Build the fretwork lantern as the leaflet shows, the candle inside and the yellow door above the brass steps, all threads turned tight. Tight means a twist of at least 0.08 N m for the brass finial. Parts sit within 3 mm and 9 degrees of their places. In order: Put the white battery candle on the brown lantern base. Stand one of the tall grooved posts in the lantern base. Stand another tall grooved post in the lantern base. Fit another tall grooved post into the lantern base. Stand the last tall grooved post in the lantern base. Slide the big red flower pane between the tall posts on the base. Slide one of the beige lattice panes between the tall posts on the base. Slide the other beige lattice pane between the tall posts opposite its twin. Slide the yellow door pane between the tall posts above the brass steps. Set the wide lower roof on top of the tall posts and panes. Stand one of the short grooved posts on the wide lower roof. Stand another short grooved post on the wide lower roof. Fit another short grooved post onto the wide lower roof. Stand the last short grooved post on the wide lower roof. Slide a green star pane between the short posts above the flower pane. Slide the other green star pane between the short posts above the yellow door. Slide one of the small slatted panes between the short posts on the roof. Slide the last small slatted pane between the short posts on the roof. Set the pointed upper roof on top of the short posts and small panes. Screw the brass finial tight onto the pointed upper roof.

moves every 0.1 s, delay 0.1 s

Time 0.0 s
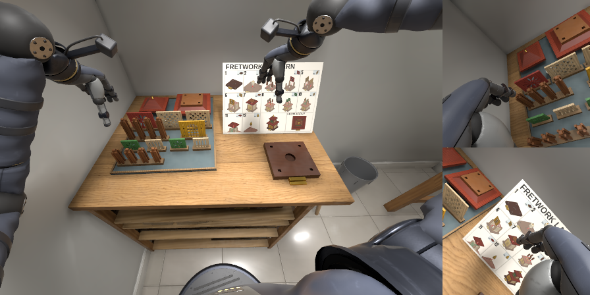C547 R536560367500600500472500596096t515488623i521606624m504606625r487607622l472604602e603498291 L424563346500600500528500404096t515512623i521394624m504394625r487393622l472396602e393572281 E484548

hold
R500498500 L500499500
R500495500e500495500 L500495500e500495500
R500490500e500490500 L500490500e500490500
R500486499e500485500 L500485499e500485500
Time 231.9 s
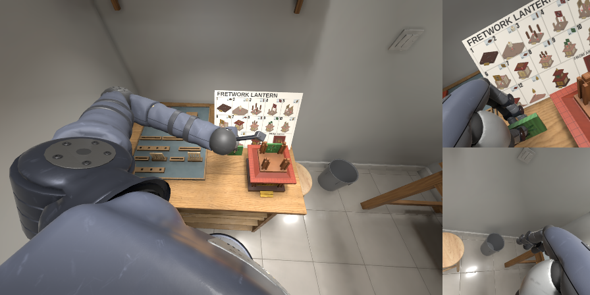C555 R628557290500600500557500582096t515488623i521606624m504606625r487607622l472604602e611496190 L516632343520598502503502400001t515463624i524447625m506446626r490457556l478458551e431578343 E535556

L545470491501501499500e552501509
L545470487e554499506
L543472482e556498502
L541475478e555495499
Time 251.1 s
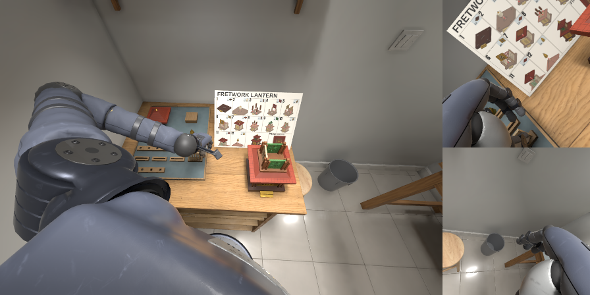C555 R628557290500600500557500582096t515488623i521606624m504606625r487607622l472604602e611496190 L481651349497600502470501405021t514471624i524435625m506435625r490460566l478461560e403566330 E535556

L473515520499482498500e498496499
L476518519499483498500
L479521516499486499500
L487520510500491500500
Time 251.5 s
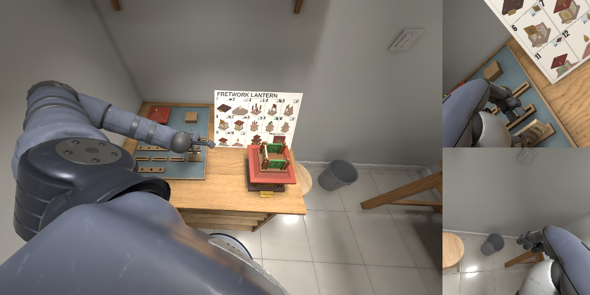C555 R628557290500600500557500582096t515488623i521606624m504606625r487607622l472604602e611496190 L470658357500600500496500400021t514471624i524435625m506435625r490460566l478461560e401565329 E535556

L494518505501496500500
L498511501
hold
L500500500500500500500
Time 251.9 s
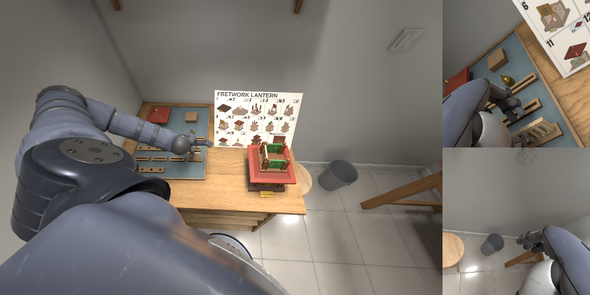C555 R628557290500600500557500582096t515488623i521606624m504606625r487607622l472604602e611496190 L466666360500600500505500400021t514471624i524435625m506435625r490460566l478461560e403568329 E535556

hold
L500500500499500500500
L500502501497500500500
L499504502495500500500
L499505503493500500500
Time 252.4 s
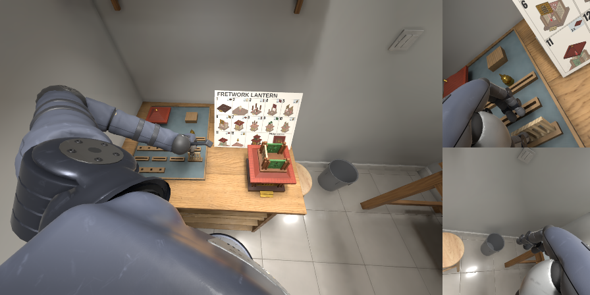C555 R628557290500600500557500582096t515488623i521606624m504606625r487607622l472604602e611496190 L466666361500600498505498400021t514471624i524435625m506435625r490460566l478461560e403568330 E535556

L500506503492500500500
L500508502494500500500
L500511499497500500500
L500514498
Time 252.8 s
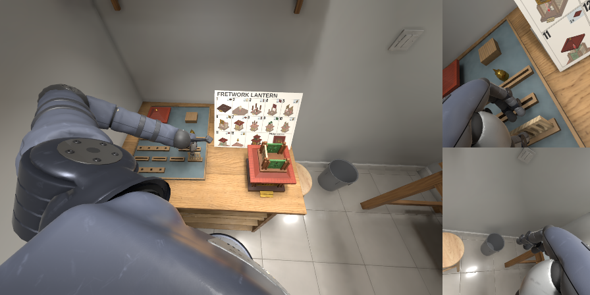C555 R628557290500600500557500582096t515488623i521606624m504606625r487607622l472604602e611496190 L466669361500599488505488401021t514471624i524435625m506435625r490460566l478461560e404568330 E535556

L500513498
L500508499
hold
hold
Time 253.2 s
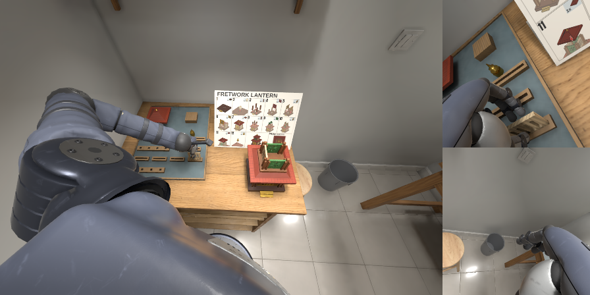C555 R628557290500600500557500582096t515488623i521606624m504606625r487607622l472604602e611496190 L466674361500599487505487401021t514471624i524435625m506435625r490460566l478461560e406571331 E535556

Lt501496500i500504500m500504500
Li500505500m500505500
Lt500496500i500505500m500505500
Lt500497500i500505500m500505500
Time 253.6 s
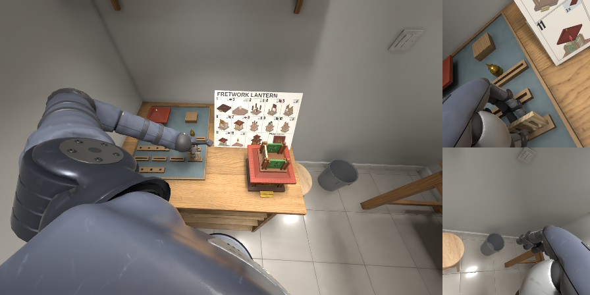C555 R628557290500600500557500582096t515488623i521606624m504606625r487607622l472604602e611496190 L466674361500599488505488401014t515468624i524439625m506439625r490460566l478461560e406571331 E535556

Lt500497500i500505500m500505500
Lt500497500i500505500m500505500
Lt500496500i500506500m500505500
Lt500496500i499506500m500505500
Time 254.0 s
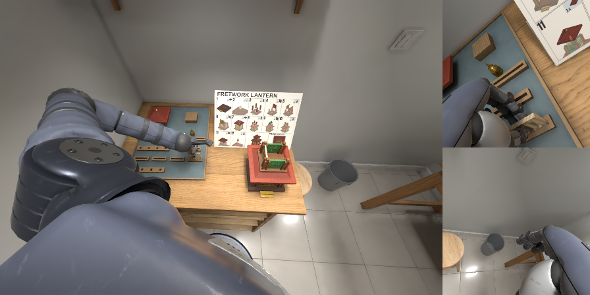C555 R628557290500600500557500582096t515488623i521606624m504606625r487607622l472604602e611496190 L466674361500599488505488401005t515465624i524445626m506445626r490460566l478461560e406571331 E535556

Lt500498499i499501499m500501499
Lt501492497i499502498m500503497r500499498l500500498
Lt502486495i499504497m500505496r500500497l501500497
Li499505498r500500497
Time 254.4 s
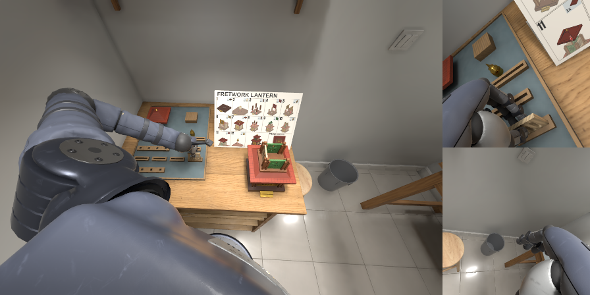C555 R628557290500600500557500582096t515488623i521606624m504606625r487607622l472604602e611496190 L466674361500599488505488401002t515464624i524446625m506446625r490460565l478460559e406571331 E535556

L500499500t501487496i498506498m499507497r500500497l501499497
L500493501t501488496r500500497
L500487501r500500497l500500498
L500480501r500500497l500500498
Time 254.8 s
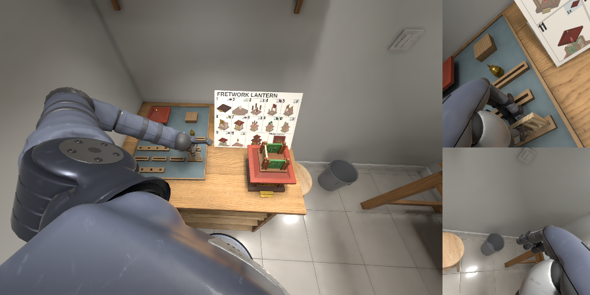C555 R628557290500600500557500582096t515488623i521606624m504606625r487607622l472604602e611496190 L465672361500599488505488401001t515463624i523447625m506446625r490460561l479460555e405570331 E535556

L501473501
L505463499500502500500m500506497r500499498l500499498
L510456497500505500500
L518453495500508500500
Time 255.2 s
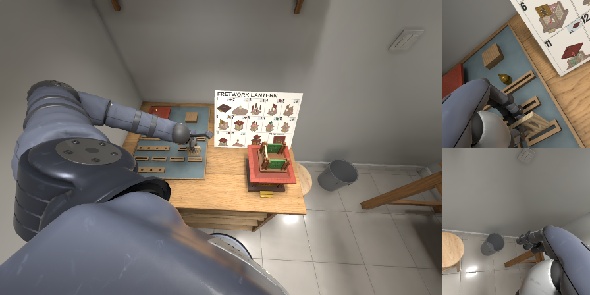C555 R628557290500600500557500582096t515488623i521606624m504606625r487607622l472604602e611496190 L467659361500599488503488401001t515463624i523446625m506446625r490459558l479459553e402565329 E535556

L525455494501511500500r499499499l500499498
L532461492501515500500
L537468491501517500500e511498510
L540475491501518500500r500499499
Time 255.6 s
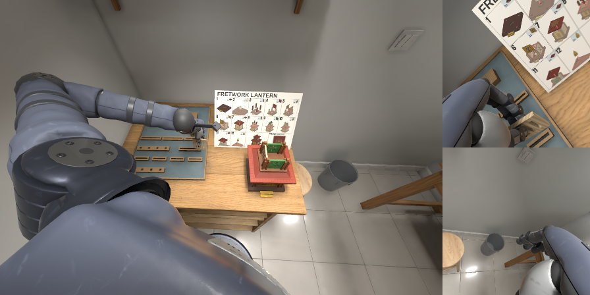C555 R628557290500600500557500582096t515488623i521606624m504606625r487607622l472604602e611496190 L479641358498599489484489402001t515463624i523446625m507446625r490458557l478458551e400560329 E535556

L540480491501518500500
L539483490501518499500
L539484490501519499500
L539484490501519499500
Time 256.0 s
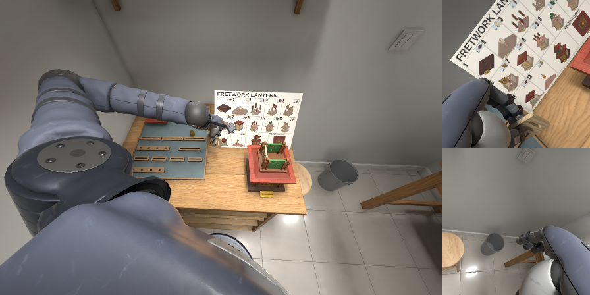C555 R628557290500600500557500582096t515488623i521606624m504606625r487607622l472604602e611496190 L495632354496600492458491409001t515463624i523446625m507446625r490458556l478458551e407562335 E535556

L539484490501518499500
L539484490501518498500
L539484491501518498500
L539483491501518499500e528500514
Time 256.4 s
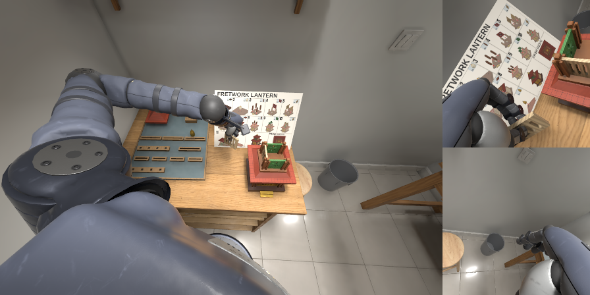C555 R628557290500600500557500582096t515488623i521606624m504606625r487607622l472604602e611496190 L512625350495600495435493424001t515463624i523446625m507446625r490458556l478458551e417564341 E535556

L539484490501518499500e529497514
L539484490501518498500
L539484490501518498500
L538484490501518498500
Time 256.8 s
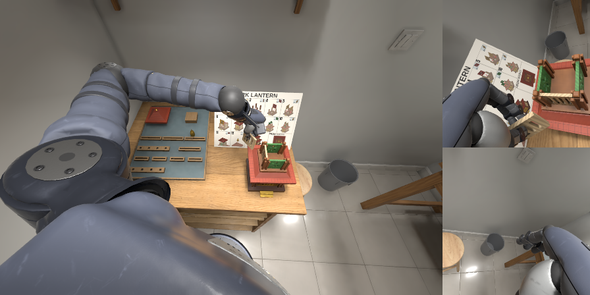C555 R628557290500600500557500582096t515488623i521606624m504606625r487607622l472604602e611496190 L529618346496600498417496444001t515463624i523446625m507446625r490458556l478458551e429564346 E535556

L538483491501518498500
L538483491500518499500
L539484490500518499500
L539488490500518498500e533495505
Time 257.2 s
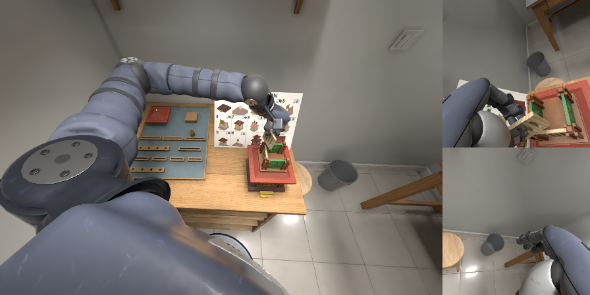C555 R628557290500600500557500582096t515488623i521606624m504606625r487607622l472604602e611496190 L546611342497600499405497469001t515463624i523446625m507446625r490458556l478458551e443563350 E535556

L537493491500517498500e532496503
L530504493500514498500
L522514494500511499500
L512520497500507499500
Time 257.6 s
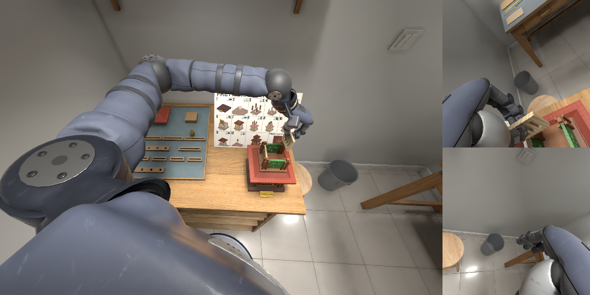C555 R628558290500600500557500582096t515488623i521606624m504606625r487607622l472604602e611496190 L560610338499600500400499492001t515463624i523446625m507446625r490458556l478458551e457562352 E535556

L505518499
L501512499
hold
hold
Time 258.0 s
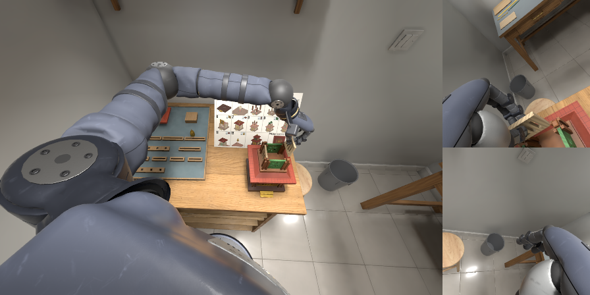C555 R628557290500600500557500582096t515488623i521606624m504606625r487607622l472604602e611496190 L563617337500600500400500496001t515463624i523446625m507446625r490458556l478458551e460566351 E535556

hold
L499501501500503499500
L499503501500505498500t500488496i500505498r500499500
L499506501500504499500
L499508500
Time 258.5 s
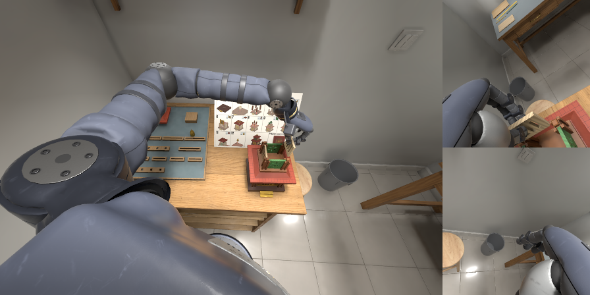C555 R628558290500600500557500582096t515488623i521606624m504606625r487607622l472604602e611496190 L563617338501600500400501500001t515463624i523446625m507446625r490457556l478458551e459566351 E535556

L499510499500501500500
L500511499
hold
L500502500
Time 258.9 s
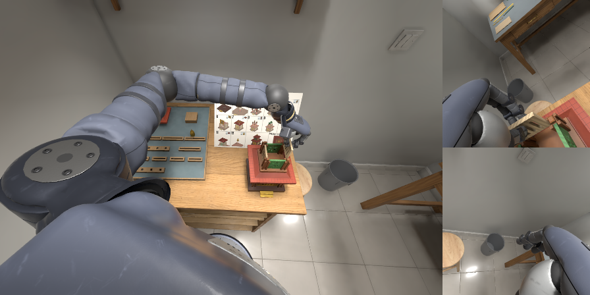C555 R628558290500600500557500582096t515488623i521606624m504606625r487607622l472604602e611496190 L563621338502600500400502502001t515463624i524446625m507446625r490457556l478458551e459568350 E535556

hold
hold
L500507500
L500515500
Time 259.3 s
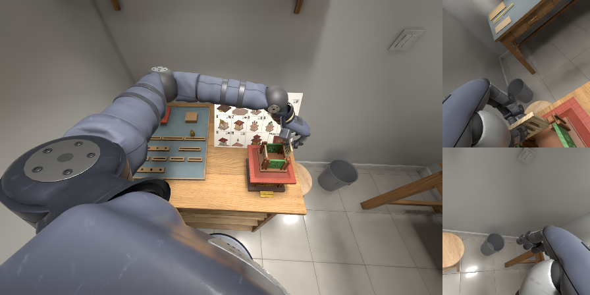C555 R628557290500600500557500582096t515488623i521606624m504606625r487607622l472604602e611496190 L563622338502600500400502502001t515463624i524446625m507446625r490457556l478458551e459569350 E535556

L500522500501499500500
L500524500e501508498
L500521500
L500515500
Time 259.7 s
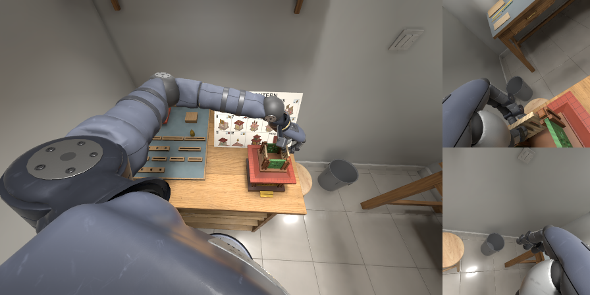C555 R628557290500600500557500582096t515488623i521606624m504606625r487607622l472604602e611496190 L563631338502600501400502501001t515463624i524446625m507446625r490457556l478458551e459572349 E535556

L500511500
L500509499
L500505499
hold
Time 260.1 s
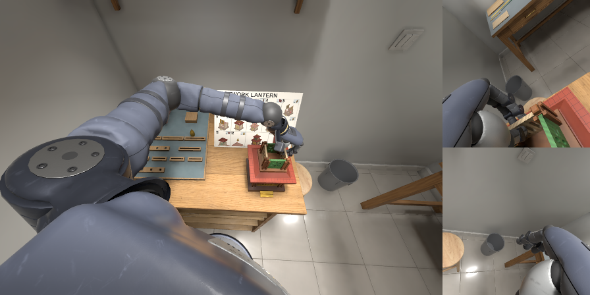C555 R628557290500600500557500582096t515488623i521606624m504606625r487607622l472604602e611496190 L563636338502600501400502501001t515463624i524446625m507446625r490457556l478458551e460574348 E535556

hold
Lt500491497i499503499m499505498
Lt500497499i500501499m500502499
Lt500501500i500499500m500499500
Lt500502500i500498500m500498500
Lt500503500i500497500m500497500
Lt500504500i500496500m500496500
Li500494500m500494500r500502503l500502504
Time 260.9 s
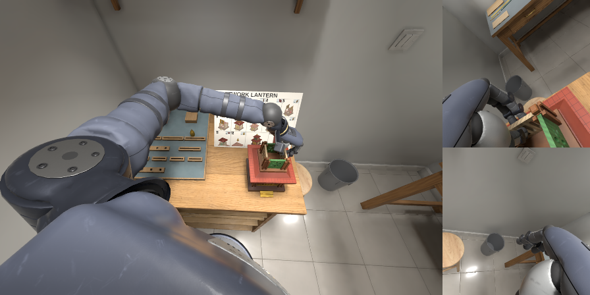C555 R628557290500600500557500582096t515488623i521606624m504606625r487607622l472604602e611496190 L563636338502600501400502501006t515465624i524444625m506444625r490457556l478458551e460575348 E535556

Lr500501503l500501503
Lr500502506l501502505
Li499499500r500500504
L499498500r500500504l500500502
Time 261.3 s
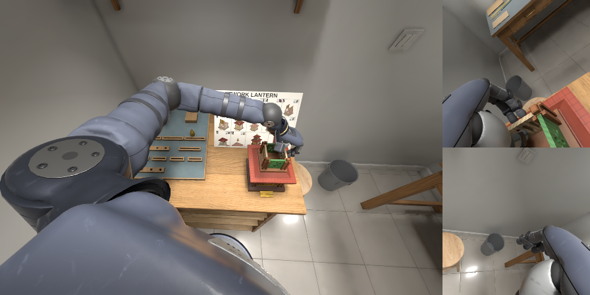C555 R628557290500600500557500582096t515488623i521606624m504606625r487607622l472604602e611496190 L563636338502600501400502501015t515468624i524438625m506438625r490459560l478460554e460575348 E535556

L499490500r500500502l500500502
L500480501r500500502
L498474501500499500500r500500502l500500502
L493472503500498500500
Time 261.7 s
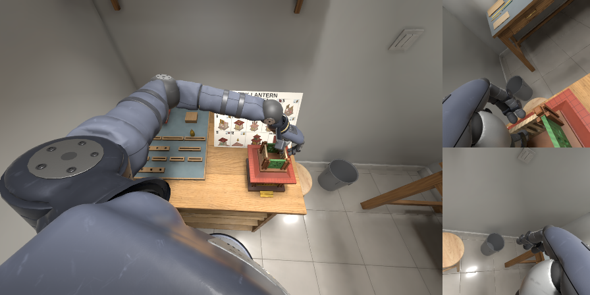C555 R628557290500600500557500582096t515488623i521606624m504606625r487607622l472604602e611496190 L563632338502600501400502501015t515469624i523438625m506438625r490459564l478461557e460573349 E535556

L483476511500495500500r500501501
L471482517499492500500r500501501l501500501
L462487523499489500500
L457490526499488500500e457488497
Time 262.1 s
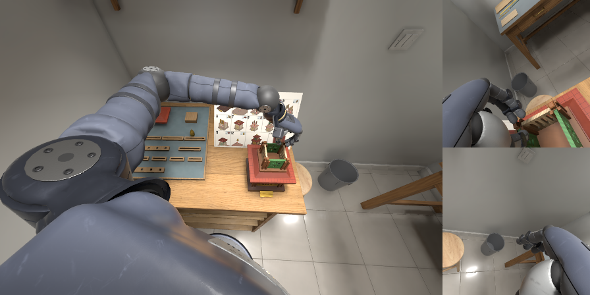C555 R628557290500600500557500582096t515488623i521606624m504606625r487607622l472604602e611496190 L556622342502600501400502494015t515469624i523438625m506438625r490460566l478460559e451568350 E535556

L455492527499488500500e455488494
L455492527500488500500e456489491
L455493526500487500500e459488489
L456493526499487500500e461489487
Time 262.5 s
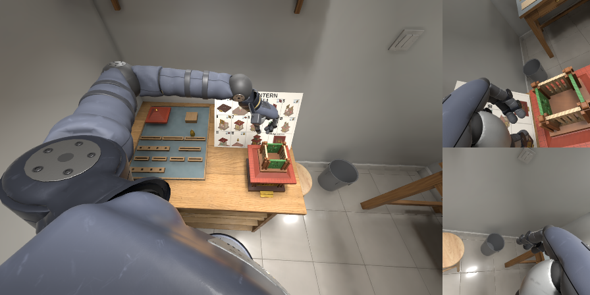C555 R628557290500600500557500582096t515488623i521606624m504606625r487607622l472604602e611496190 L537618353502600500403502476015t515469624i523438625m506438625r490460566l479460559e433564347 E535556

L456493527499487500500e463490485
L456494527499488501500
L460498524500489501500
L467504520500491500500
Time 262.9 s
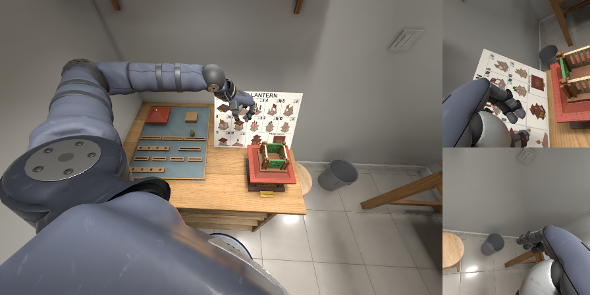C555 R628557290500600500557500582096t515488623i521606624m504606625r487607622l472604602e611496190 L518615365502600500410502457015t515469624i523438625m506438625r490460566l479460559e416559341 E535556

L478510513500494500500
L489513507500497500500
L496509502
hold
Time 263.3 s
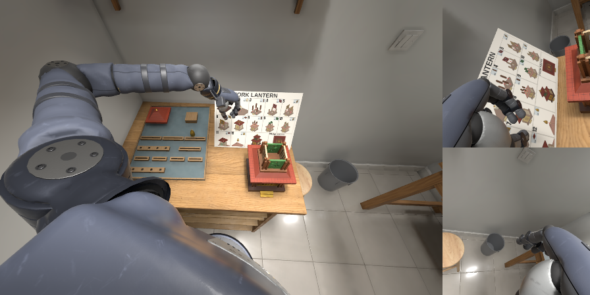C555 R628557290500600500557500582096t515488623i521606624m504606625r487607622l472604602e611496190 L508618371503600500414502449015t515469624i523438625m506438625r490460566l479460559e410558337 E535556

L500501500
L500500500
L500500500
R500503500e500504500 L500503500e501502501
R500508500e500509500 L500508500e501507501
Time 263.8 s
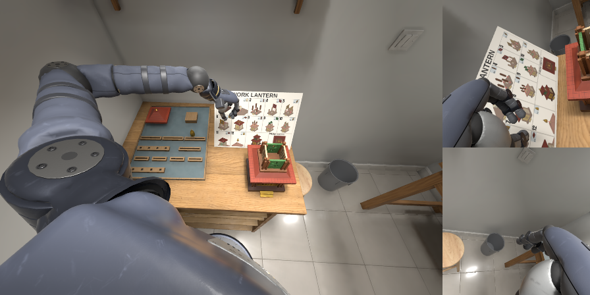C555 R628557290500600500557500582096t515488623i521606624m504606625r487607622l472604602e611496190 L507619371502600500414502449015t515469624i523438625m506438625r490460566l479460559e409558337 E535556

R500514500e500515500 L500514500e500514500
R500520500e500519500 L501519500e500519500
R500525500e501522500 L500524500e501523500
R500525500e501522501 L500525500e501523500
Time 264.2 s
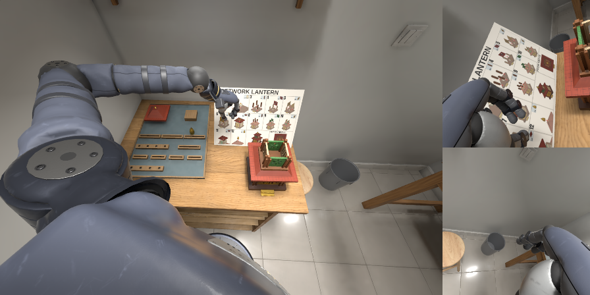C555 R628558290500600500557500582096t515488623i521606624m504606625r487607622l472604602e611496190 L507620371502600500414502449015t515469624i523438625m506438625r490460566l479460559e409558337 E535556

R500524500e500521500 L500524500e501522500
R500522500e500521500 L500523499e501521500
R500521500e500521500 L500521499e500521500
R500520500e500521500 L500520500e500521500
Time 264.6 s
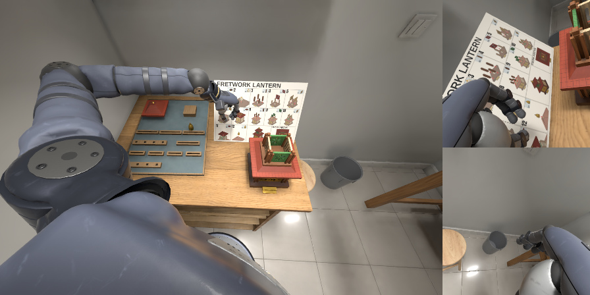C555 R628559290500600500557500582096t515488623i521606624m504606625r487607622l472604602e612497190 L507621371502600500414502449015t515469624i523438625m506438625r490460566l479460559e410558337 E535556

R500519500e500521499 L500519500e500521500
R500519500e500521499 L500520500e500520500
R500520500e500521500 L500520500e500521500
R500520499e500521500 L500520500500499500500e500521500
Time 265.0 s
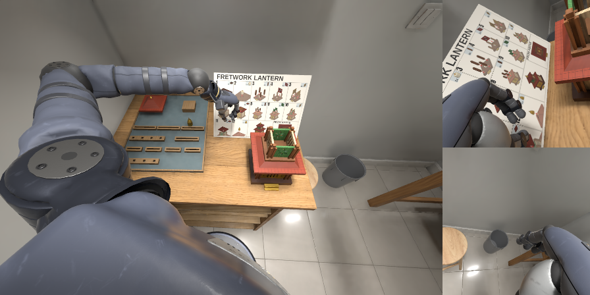C555 R628559290500600500557500582096t515488623i521606624m504606625r487607622l472604602e612497190 L507621371502600500414502449015t515469624i523438625m506438625r490460566l479460559e410558337 E535556

R500521499e500520500 L500521500e500521500
R500520500e500520500 L500520499e500520500
R500519500e500520500 L500519500e500520500
R500519500e500520500 L500519500e500519500
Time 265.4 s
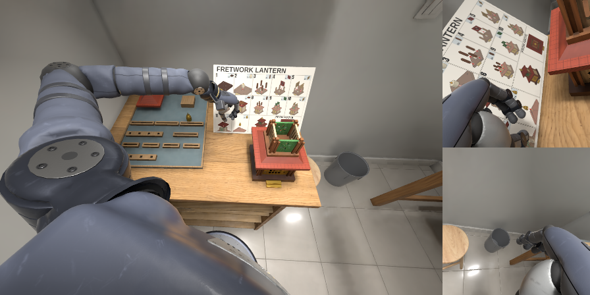C555 R628559290500600500557500582096t515488623i521606624m504606625r487607622l472604602e612497190 L507621371502600500415502448015t515469624i523438625m506438625r490460566l479460559e410558337 E535556

R500519500e500520500 L500520500e500519500
R500517500e499520500 L500517500e500519500
R500512500e498517499 L500512500e499517500
R500506500e499509499 Le499510500
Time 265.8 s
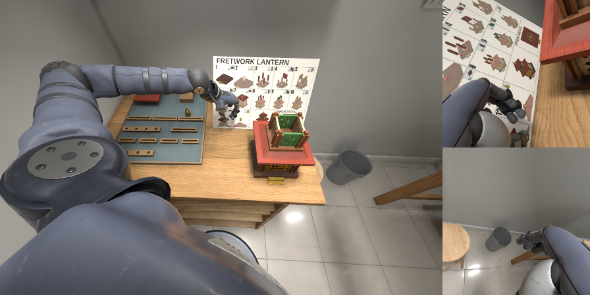C555 R628558290500600500557500582096t515488623i521606624m504606625r487607622l472604602e611496190 L507620371502600500415502448015t515469624i523438625m506438625r490460566l479460559e410558337 E535556

L500501500
hold
hold
hold
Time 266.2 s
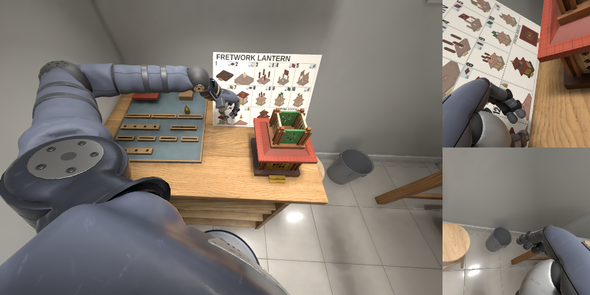C555 R628557290500600500557500582096t515488623i521606624m504606625r487607622l472604602e611496190 L508619371502600500415502448015t515469624i523438625m506438625r490460566l479460559e409558337 E535556

hold
Lt500504501i501493501m500498500
Lt500522503i501473501m500484502r500501506l500501503
Lt499544498i500454494m499460498r498486534l500500519
Lt499554486i499445483m498449490r494448547l496474543
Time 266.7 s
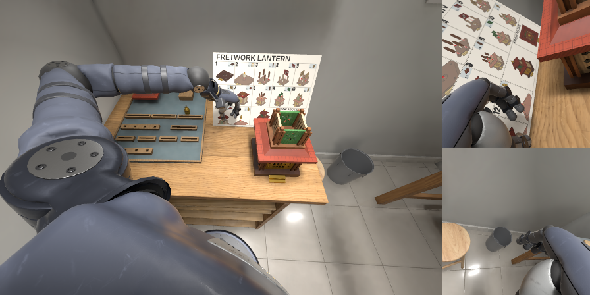C555 R628557290500600500557500582096t515488623i521606624m504606625r487607622l472604602e611496190 L508619371502600500415502448044t515483627i525420627m507427627r490461571l479461562e409558337 E535556

Lt498543482i496463484m498453483r496414528l490433534
Lt500525484i497481489m498472486r500426502l490421504
Lt501510491i498493494m499486491l493446483
Lt502504496r502488493l500477482
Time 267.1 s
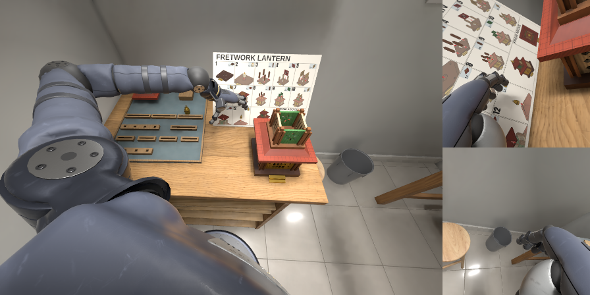C555 R628557290500600500557500582096t515488623i521606624m504606625r487607622l472604602e611496190 L508619371502600500415502448096t514534609i521373610m504373611r487375609l469389597e409558337 E535556

Lt501499501i500502502m500502502r500501501l502495496
L499492500t500499501i500501501m500501501r500504503
L497481500t500496503i500503502m500502501
L489473503500498500500t500497503i500502502m500503502
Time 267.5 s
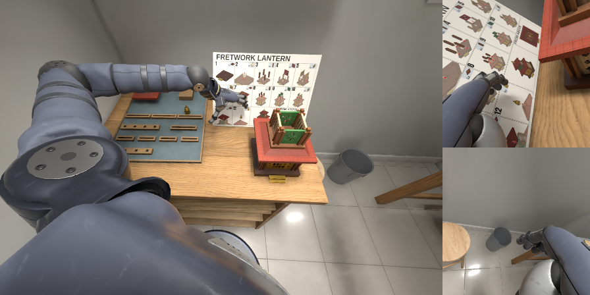C555 R628557290500600500557500582096t515488623i521606624m504606625r487607622l472604602e611496190 L507617371502600500414502448096t515535608i521373609m504372610r488373608l470379588e409558337 E535556

L479470505500495500500t500497502m500502501r500500501
L467478508500492500500t500501500i500500501m500500501r500499500l500499499
L456490512499489500500t500499500i500501501m500500501r500500501l501500500
L449501514499488500500t500496503i500504502m500502501
